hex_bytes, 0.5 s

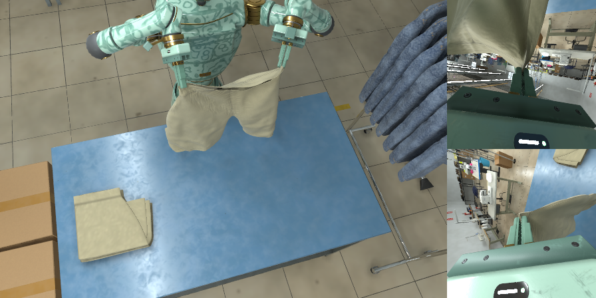R -81 932 659, 21 61 -76, -55 72 42, 3. L 249 929 753, -23 46 -86, 97 0 -25, 3. Base. Camera 1497, 5 91 42, 100 -6 0

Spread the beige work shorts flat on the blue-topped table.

7FE7FC806800800800F8B801806805800800800FFF75B7A7800
